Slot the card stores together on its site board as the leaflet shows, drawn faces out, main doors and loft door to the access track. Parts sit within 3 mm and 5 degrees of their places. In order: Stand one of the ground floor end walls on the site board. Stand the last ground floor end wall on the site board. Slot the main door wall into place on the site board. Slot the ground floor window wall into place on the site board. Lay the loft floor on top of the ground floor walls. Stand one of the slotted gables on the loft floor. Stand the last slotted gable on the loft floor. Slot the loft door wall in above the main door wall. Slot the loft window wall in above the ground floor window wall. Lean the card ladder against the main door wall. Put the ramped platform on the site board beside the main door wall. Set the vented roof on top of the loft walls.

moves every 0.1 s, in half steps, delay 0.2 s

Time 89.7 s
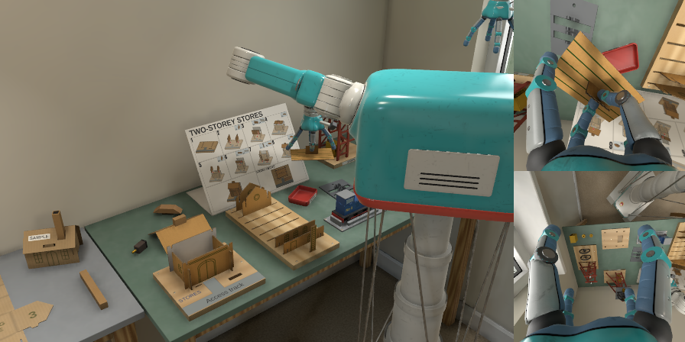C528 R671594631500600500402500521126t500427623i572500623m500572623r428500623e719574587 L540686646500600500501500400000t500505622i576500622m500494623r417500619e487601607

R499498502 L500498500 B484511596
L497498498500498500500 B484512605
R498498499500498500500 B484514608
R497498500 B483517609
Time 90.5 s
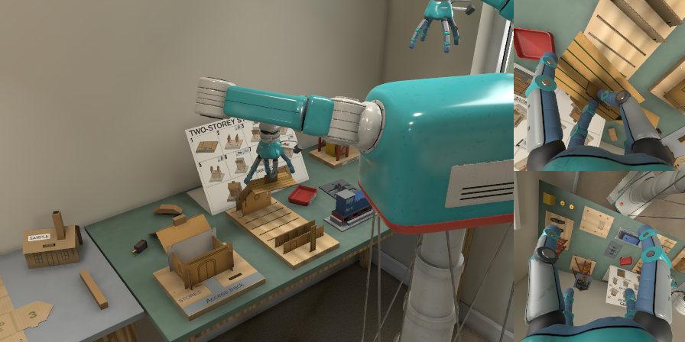C528 R629594635500600500402500478126t500427623i572500623m500572623r428500623e690574615 L503686594500600500543500410000t500505622i576500622m500494623r417500619e471601538

B484528600
B485530592
B485533586
B487535579
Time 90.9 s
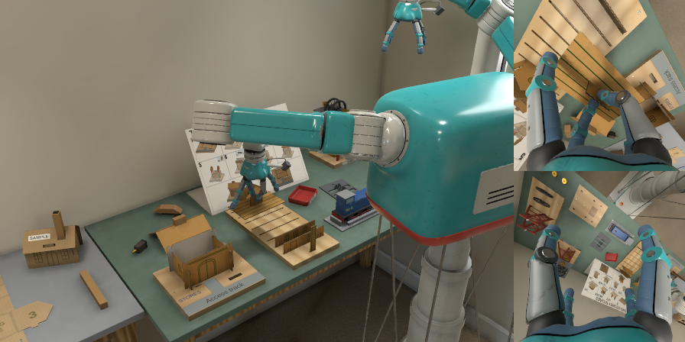C528 R606594632500600500410500457126t500427623i572500623m500572623r428500623e670574626 L493686563500600500562500422000t500505622i576500622m500494623r417500619e474601501

R501498502 B488537570
L500498500 B489539561
B490541544
R504498501500502500500 L503496503 B492542540
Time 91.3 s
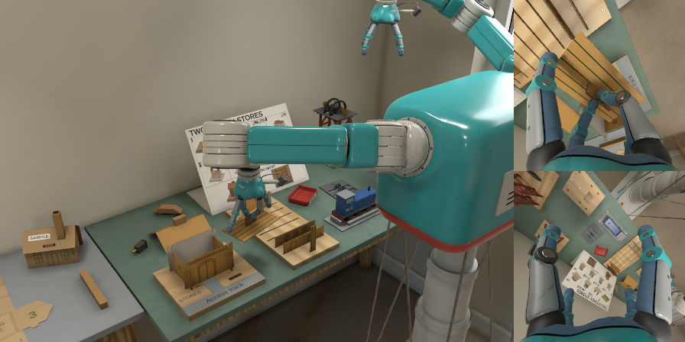C528 R588594626500600500419500441126t500427623i572500623m500572623r428500623e652574632 L489686538499600500575500434000t500505622i576500622m500494623r417500619e482601473

B494543535
R501496496 B499544521
L501498502500502500500 B511545514
L498498501 B528546498
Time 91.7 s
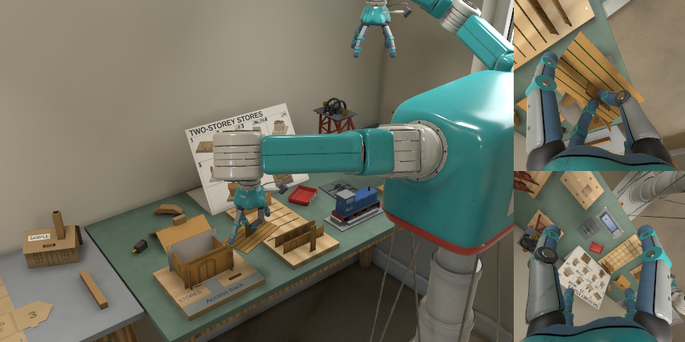C528 R582594623500600500423500436126t500427623i572500623m500572623r428500623e646574633 L490686528499600500580500440000t500505622i576500622m500494623r417500619e487601463

B542544479
R497504513 B548543477
B546542477
R506494492 L503496495 B536542477
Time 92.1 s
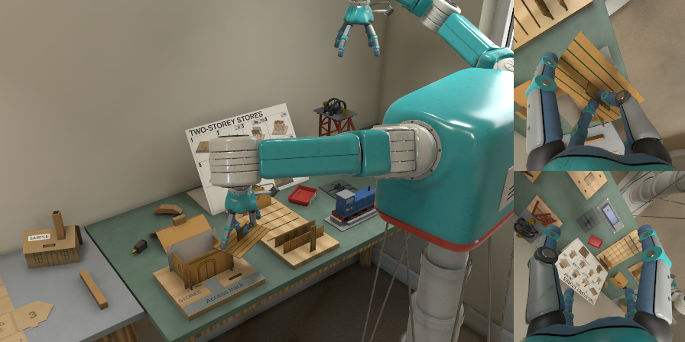C528 R570594624500600500427500431126t500427623i572500623m500572623r428500623e632574642 L484686524499600500583501444000t500505622i576500622m500494623r417500619e484601462

B522542477
Lm500511494
hold
hold
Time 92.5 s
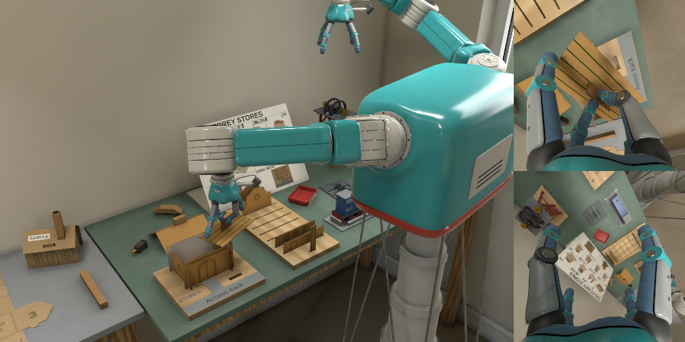C528 R559595637500600500427500431126t500427623i572500623m500572623r428500623e624574651 L473686537500600500583500444000t500505622i576500622m500494623r417500619e475601472

hold
R495498497
L503496497
hold
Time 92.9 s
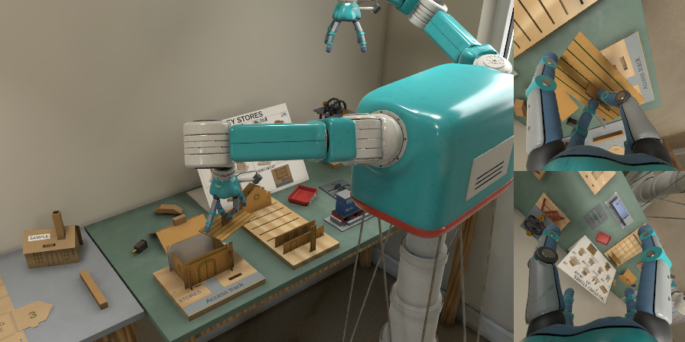C528 R564594638500600500425500434126t500427623i572500623m500572623r428500623e628574650 L473686542500600500581500441000t500505622i576500622m500494623r417500619e472601477

hold
hold
L472502489500514500500 B500500500
L446506475500528500500
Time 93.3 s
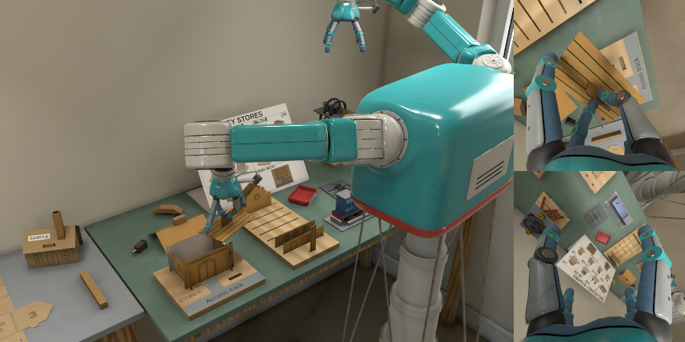C528 R563594638500600500425500434126t500427623i572500623m500572623r428500623e627574650 L473686541499600500581500441000t500505622i576500622m500494623r417500619e473601476

L424508456500536500500
R504494499 L417510467500542500500
R504500507 L435516481498532500500
R504498501 L470520489498516501500
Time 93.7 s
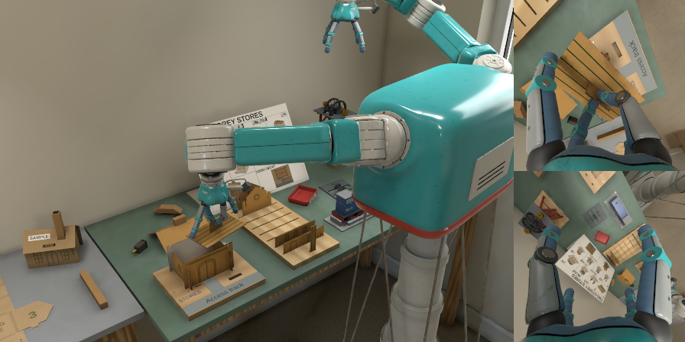C528 R563594637500600500425500433126t500427623i572500623m500572623r428500623e626574650 L464687535500600500570500429000t500505622i576500622m500494623r417500619e474601472

L493514487500506500500
R498496492 L497506488
hold
hold
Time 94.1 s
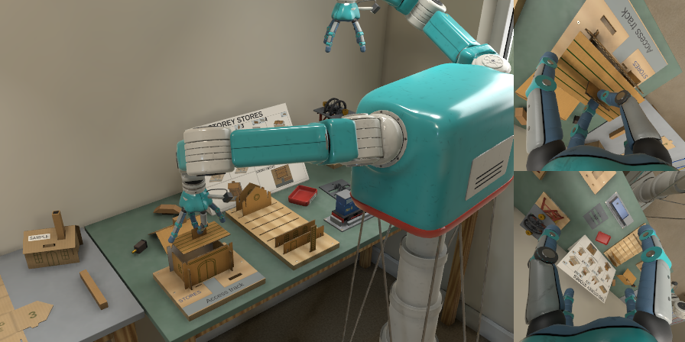C528 R564594638500600500425500434126t500427623i572500623m500572623r428500623e627574651 L454691533500600499558499419000t500505622i576500622m500494623r417500619e473603473

hold
L503496497
L503496497501500502500
L501498498503500503500
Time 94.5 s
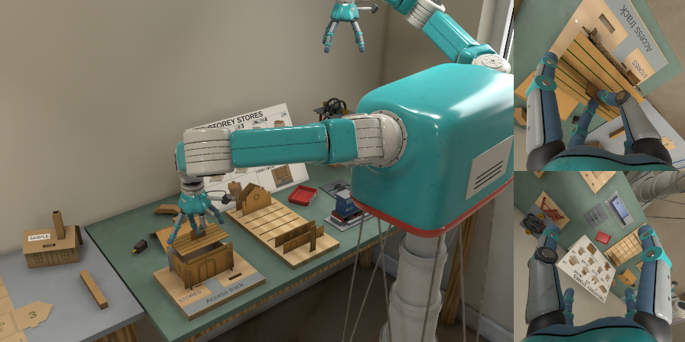C528 R563594638500600500425500434126t500427623i572500623m500572623r428500623e627574650 L454692533500600499558499418000t500505622i576500622m500494623r417500619e473603473

L501500498505500503500
L501502498505500505500
L501502498507500504500
L501502498507500504500
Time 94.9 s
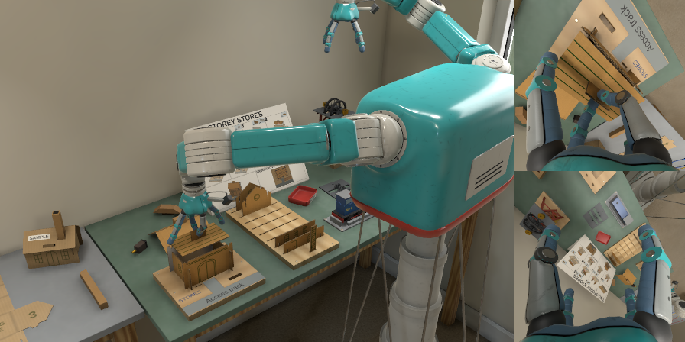C528 R563594638500600500425500434126t500427623i572500623m500572623r428500623e627574650 L454692533499600501558501418000t500505622i576500622m500494623r417500619e473603472

L501500498505500505500
L503502497505500505500
L503502495505500505500
L501502496507500504500
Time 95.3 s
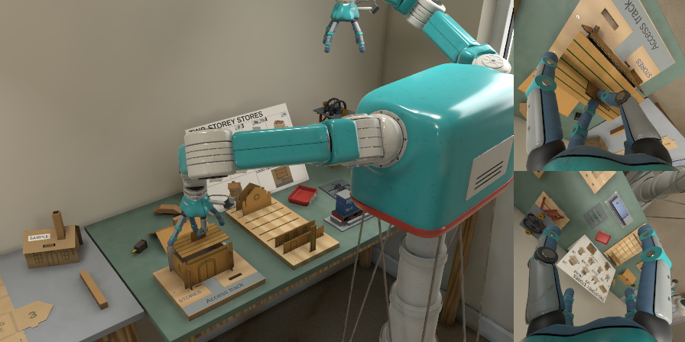C528 R563594638500600500425500434126t500427623i572500623m500572623r428500623e627574650 L454693533495600505558507419000t500505622i576500622m500494623r417500619e474603470

L501500498507500504500
L502502499505500505500
L501506498503500503500
L501508498
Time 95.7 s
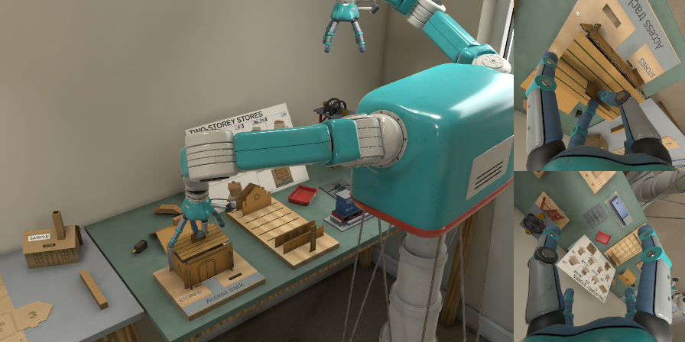C528 R563594638500600500425500434126t500427623i572500623m500572623r428500623e627574650 L454694532492599510557513419000t500505622i576500622m500494623r417500619e475602468

L501508498
L501508498
L503508497
L503508497
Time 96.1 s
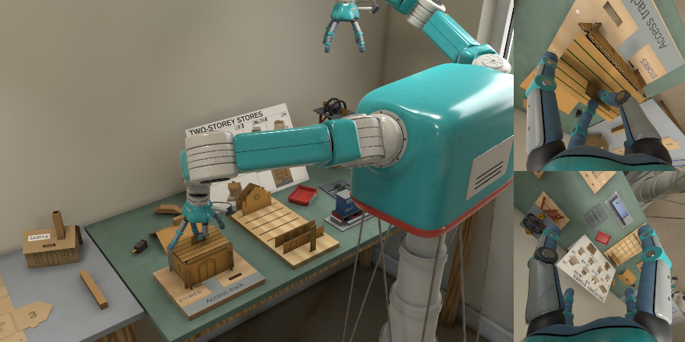C528 R563594638500600500425500434126t500427623i572500623m500572623r428500623e627574650 L454696532491599511557515419000t500505622i576500622m500494623r417500619e475603467

L503508497
L499508498
L500506500498500499500
L500502500495500495500
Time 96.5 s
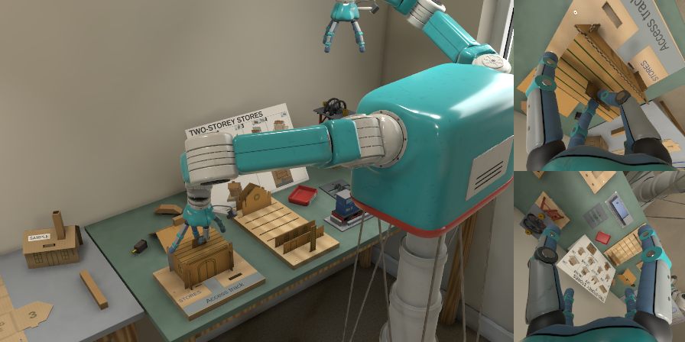C528 R563594638500600500425500434126t500427623i572500623m500572623r428500623e627574650 L455698532491599511557515419000t500505622i576500622m500494623r417500619e475604468

L499500502493500496500
L499500502493500496500
L499500502493500496500
L499500502495500495500
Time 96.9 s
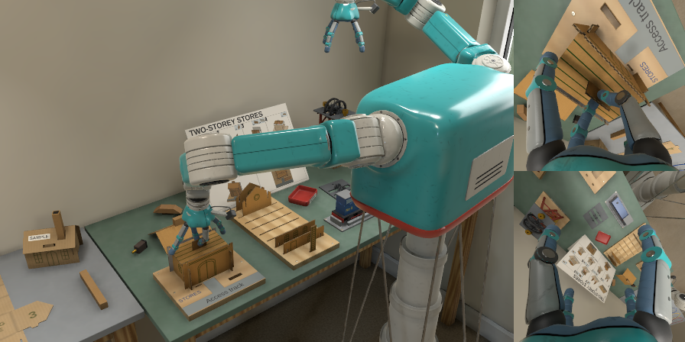C528 R563594638500600500425500434126t500427623i572500623m500572623r428500623e627574650 L454699532493599508557511419000t500505622i576500622m500494623r417500619e474605470

L499500502495500495500
L501500502495500497500
L501500502495500497500
L500504500495500497500
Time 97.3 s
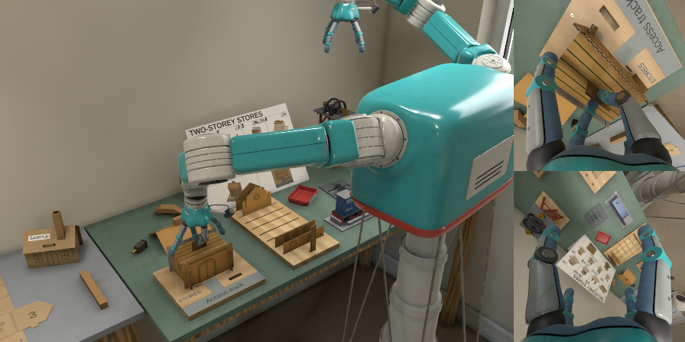C528 R563594638500600500425500434126t500427623i572500623m500572623r428500623e627574650 L454700532497600503558505418000t500505622i576500622m500494623r417500619e473607473

L500506500
L499504498
hold
L501500498
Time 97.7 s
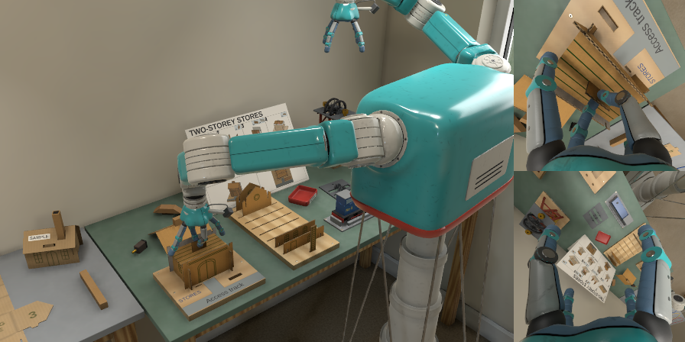C528 R563594638500600500425500434126t500427623i572500623m500572623r428500623e627574650 L454701533498600500558501418000t500505622i576500622m500494623r417500619e473608475

hold
hold
L501498498
L502496499
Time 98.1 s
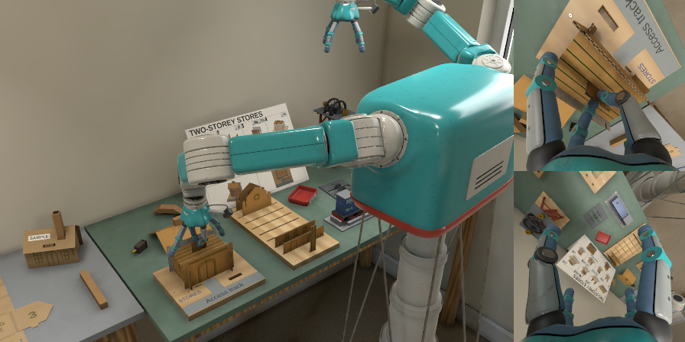C528 R563594638500600500425500434126t500427623i572500623m500572623r428500623e627574650 L454702533498600500558501418000t500505622i576500622m500494623r417500619e473608475

L504498499
L504498501
L504500499
L502502499m500513493
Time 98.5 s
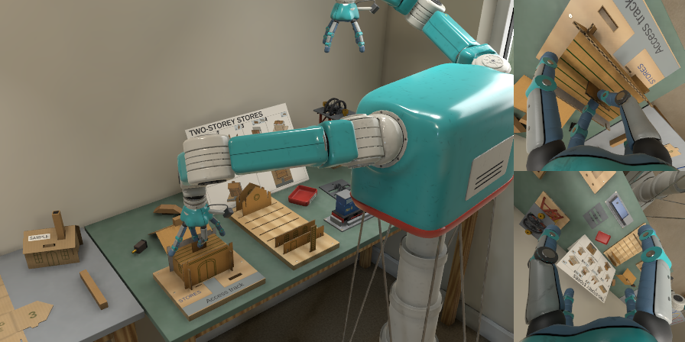C528 R563594638500600500425500434126t500427623i572500623m500572623r428500623e627574650 L454701533498600500558501418000t500505622i576500622m500494623r417500619e473608475

hold
hold
L501498498
hold
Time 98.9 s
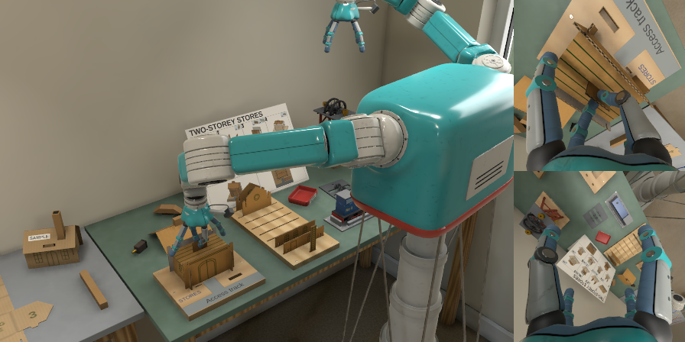C528 R563594638500600500425500434126t500427623i572500623m500572623r428500623e627574650 L454702533498600500558501418000t500505622i576500622m500494623r417500619e473608475

hold
hold
hold
hold
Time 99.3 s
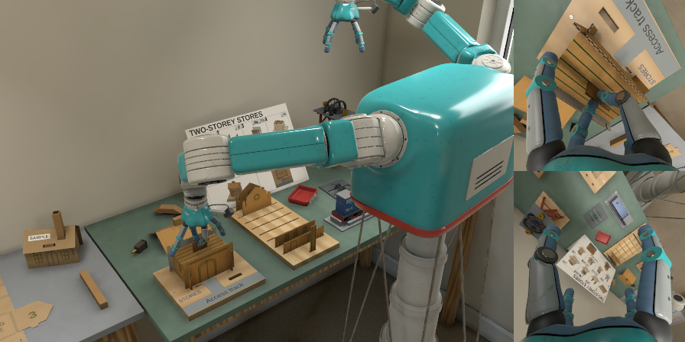C528 R563594638500600500425500434126t500427623i572500623m500572623r428500623e627574650 L454701533498600500558501418000t500505622i576500622m500494623r417500619e473608475

Lt500495497m500508496r499500499
L501496498t500499499m500501499r499500500
Lt500501500m500499500
L500490500t500502500m500497500r499500499
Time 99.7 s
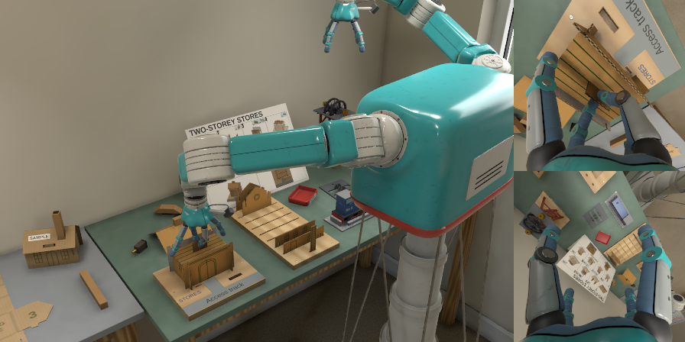C528 R563594638500600500425500434126t500427623i572500623m500572623r428500623e627574650 L454701533498600500558501418000t500505622i576500622m500493623r418500619e473608475

L500472500t500503500m500497500
L503454505t500506500i504500498m500494500r497500499
L517450533t500509500i512500493m500491500r492500495
L534454566i516500491r491500493
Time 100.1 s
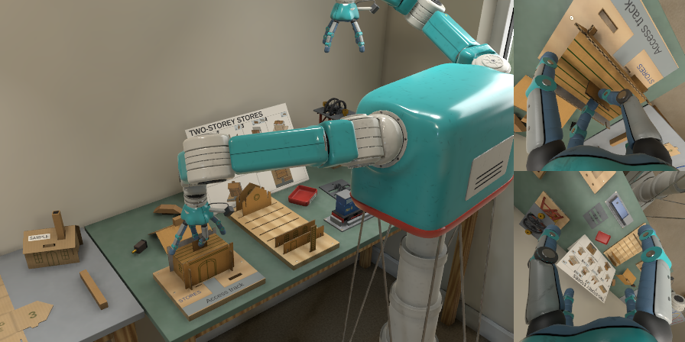C528 R563594638500600500425500434126t500427623i572500623m500572623r428500623e627574650 L454699533498600500558501418003t500508623i576500622m500491623r418500619e473607474

L549466591t500505500i513500492m500495500r492500494
L554478604499500498500i510500493r494500495
L557488607i506500495r494500495
L558494609r495500495
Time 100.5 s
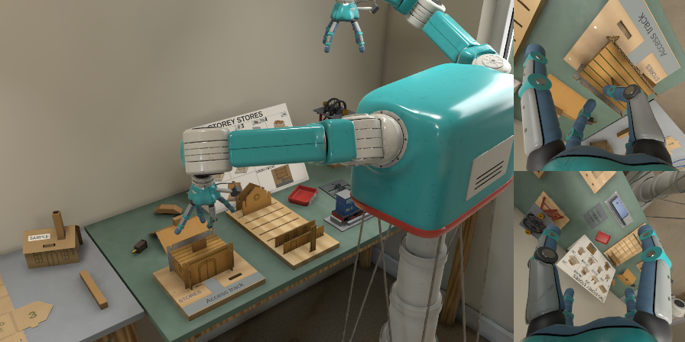C528 R563594638500600500425500434126t500427623i572500623m500572623r428500623e627574650 L460690545498600500558501419020t500516623i590500614m500483623r411500615e472605480

L558502609i502500498r495500495e506518608
L558506611500500500500i503500497r497500497
L558510609r497500497
L557512607500500500500
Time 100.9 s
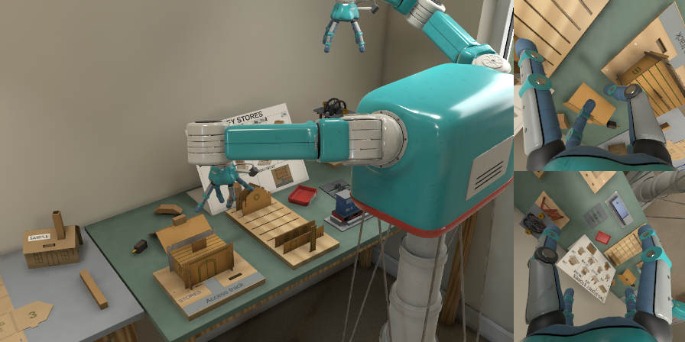C528 R563594638500600500425500434126t500427623i572500623m500572623r428500623e627574650 L472690568499600500558500419021t500517623i594500611m500482623r407500612e471610501

L557516607i502500498
L557516605
L551514592
L541514576
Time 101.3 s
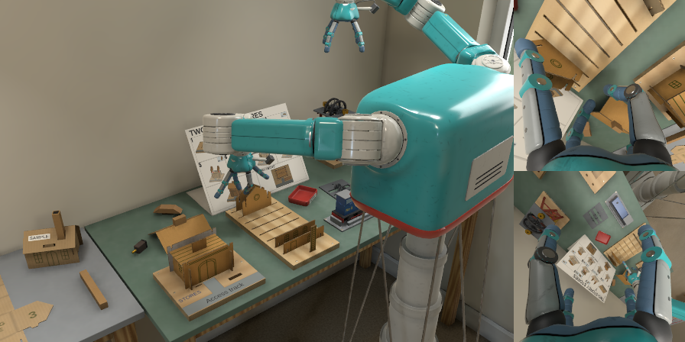C528 R563594638500600500425500434126t500427623i572500623m500572623r428500623e627574650 L484693592500600499558500419021t500517623i594500611m500482623r408500612e478615525

L525516547
L513520519i502500498
L503516503
L502508499
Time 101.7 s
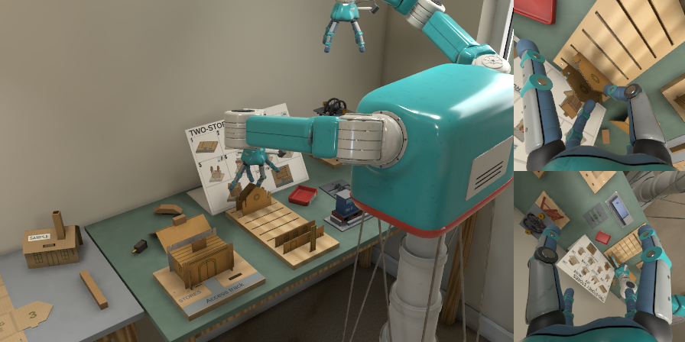C528 R563594638500600500425500434126t500427623i572500623m500572623r428500623e627574650 L493697609500600499558500419021t500517623i593500611m500482623r408500612e488620540

Li502500498
hold
Li502500498
Li504500496
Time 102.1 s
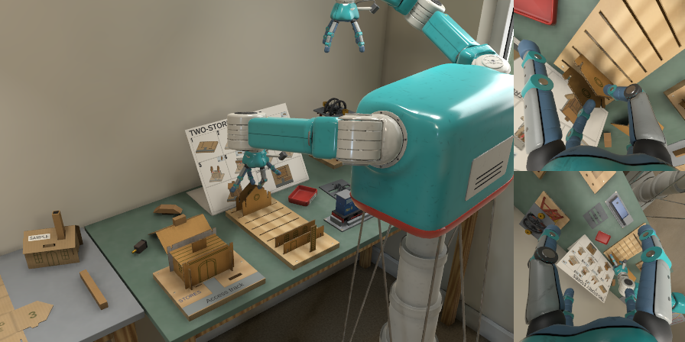C528 R563594638500600500425500434126t500427623i572500623m500572623r428500623e627574650 L493700609500600499558500419021t500517623i592500612m500482623r408500612e489622541

L500498500499500498500t500497501i505500496m500504500r496500496
L497508503495500495500t500496501m500505500
L495518505490500492500t500496500m500505500
L497524505492500494500t500494500m500506500
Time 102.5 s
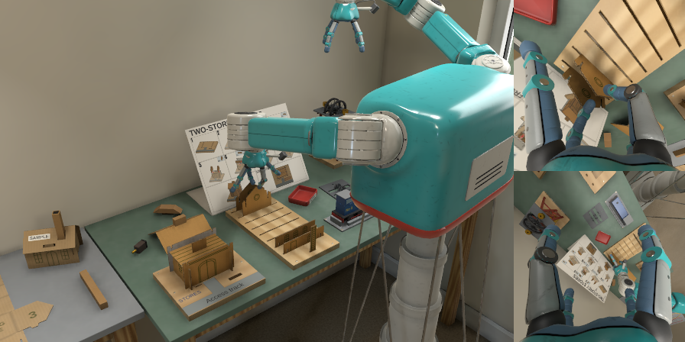C528 R563594638500600500425500434126t500427623i572500623m500572623r428500623e627574650 L493700609500600500558500419021t500517623i592500613m500482623r408500612e489622541

L501522502497500497500t500494500m500506500
L501512498t500495500m500506500
L501502498t500494500m500506500
Lt500494500m500506500
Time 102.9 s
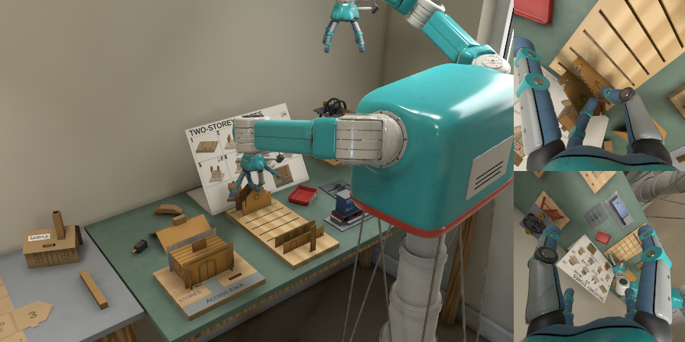C528 R563594638500600500425500434126t500427623i572500623m500572623r428500623e627574650 L492705610504600494558493419008t500510624i596500609m500489624r408500612e494626545

Lt500497498m500505497
Lt500495496i499500501m500509494r498500498
Lt500491493i496500504m500514490r501500501
Li493500506m500513492r503500503
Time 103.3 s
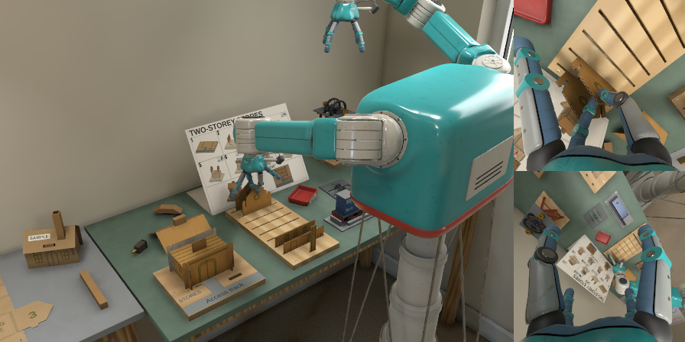C528 R563594638500600500425500434126t500427623i572500623m500572623r428500623e627574650 L493705610504600494558493419000t500506624i596500609m500493625r408500612e494627545

Lr504500503
L502492499i494500504r504500503
L499470498i495500504r504500503
L495446489500496500500
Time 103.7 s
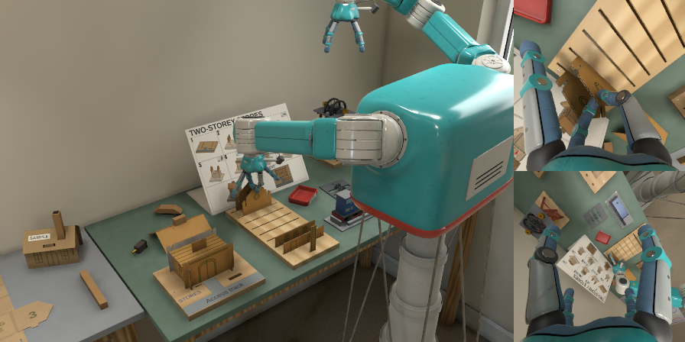C528 R563594638500600500425500434126t500427623i572500623m500572623r428500623e627574650 L493705610504600494558493419000t500506623i590500614m500494623r411500615e494627545

L477432459500478500500i495500503
L460430426501460502500i497500502
L446430407502450501500
L445430403502446501500i498500501
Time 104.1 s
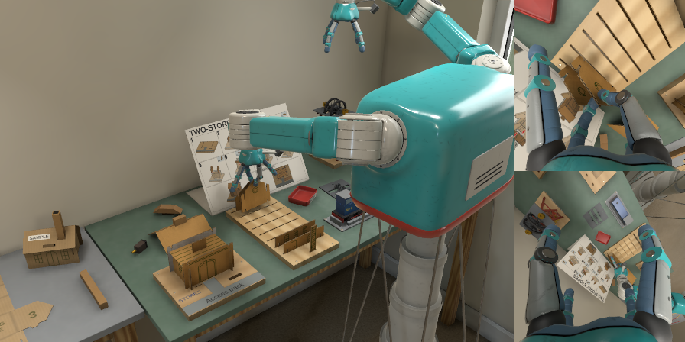C528 R563594638500600500425500434126t500427623i572500623m500572623r428500623e627574650 L492698609504600494560493420000t500506623i586500617m500494623r414500617e488621540

L445430403500446500500
L445430403500448500500
L443434401501446502500i498500501
L442440397501444502500
